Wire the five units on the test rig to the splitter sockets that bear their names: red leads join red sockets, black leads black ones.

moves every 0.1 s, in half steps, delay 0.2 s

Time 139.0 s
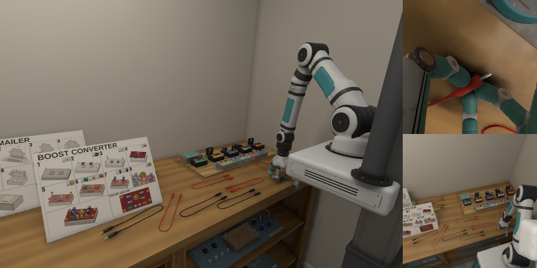C517 R614642522502600501405502469012t500486632i602467638m508511632r492511632l396466636e619481496

R492444584504476498500
R487456608504470498500
R485466618504468498500
R487470619505466496500
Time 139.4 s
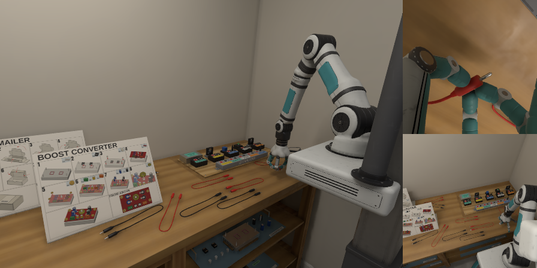C517 R613630533502600503409503459012t500486632i601467638m508511632r492511632l398467638e621475490

R487474619508464496500
R486478621508464496500
R486484621508466496500
R487488619506466495500
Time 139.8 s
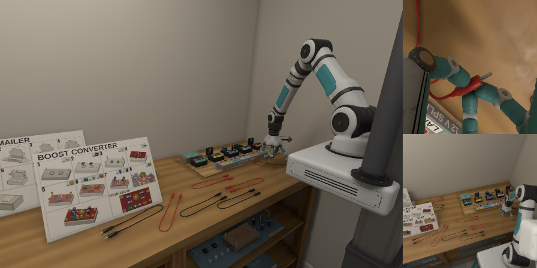C517 R610624559504600507422507437012t500486632i601467638m508511632r492511632l398467638e620479495

R488506600505472496500
R490530575504478498500
R495544543504486498500
R499544516
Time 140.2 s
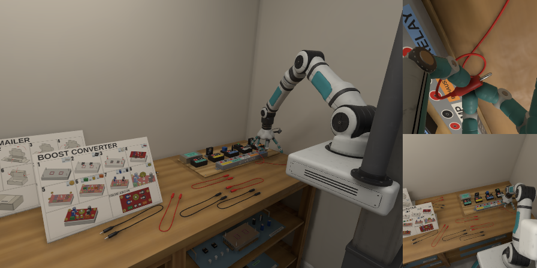C517 R606622584505599511440512421012t500486632i601467638m508511632r492511632l398467638e619490503

R502536501
R502530497
R499524497
R499520497
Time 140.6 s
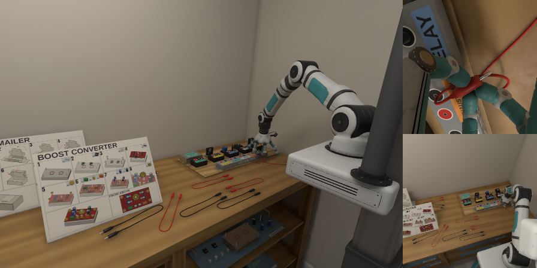C517 R606631590505599513445514417012t500487632i601467638m508512632r492511632l398467638e618500508

R501516496
R502516494
R503522492
R503524495
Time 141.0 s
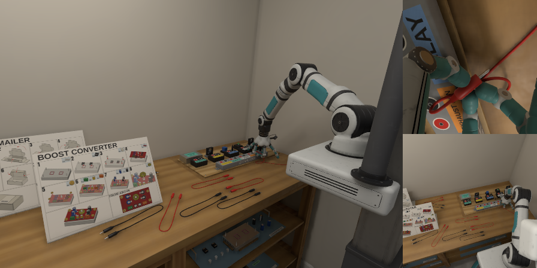C517 R605635590505599514445514418011t500486632i601467638m508512632r493510631l398467638e617502509

R503510495
R502500494
R504478493
R507454490
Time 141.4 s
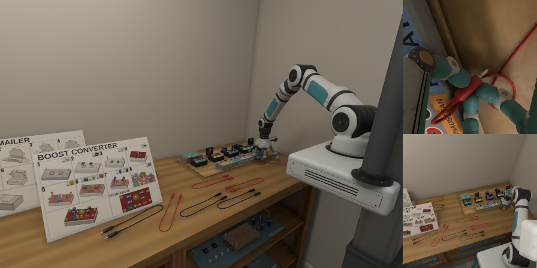C517 R606638589505599514445514418011t500487632i601467638m508512633r493511631l398467638e618504510

R498430499500506500500
R485416512502516501500
R463422533503532502500
R442442550503546502500
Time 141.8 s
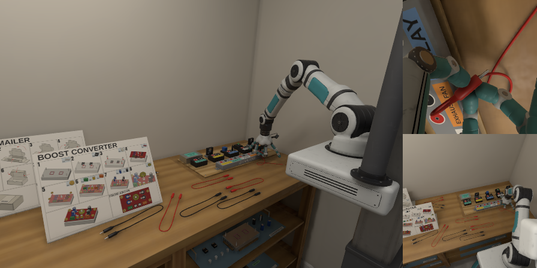C517 R607630588505599514444514419012t500487632i601467638m508512632r492511632l398467638e618497507

R427474564502556504500
R424502569505560503500
R438532559505552503500
R455554542505540503500
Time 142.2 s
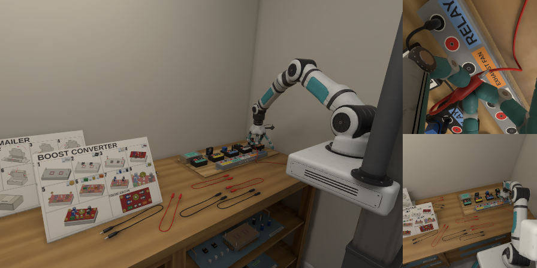C517 R595618598507599514421514440012t500487632i601467638m508512632r492511632l398467638e613500507

R474556524505524503500
R489546509
R500532500
R503526495
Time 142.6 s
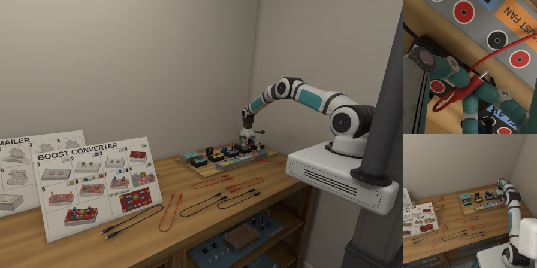C517 R585628608510599513407514467012t500487632i601467638m508512632r492511632l398467638e607519513

R504516491
R506506485
R507494483
R508488481
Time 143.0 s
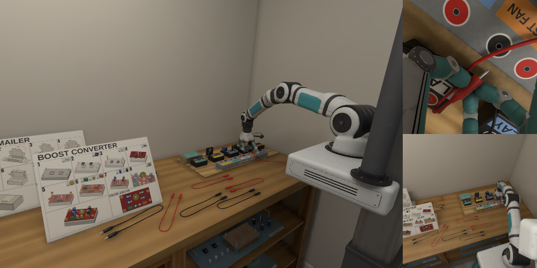C517 R585634607510599514406514467012t500487632i601467638m508512632r492511632l398467638e607523513

R508486481
R507490483
R505486489
R502478494
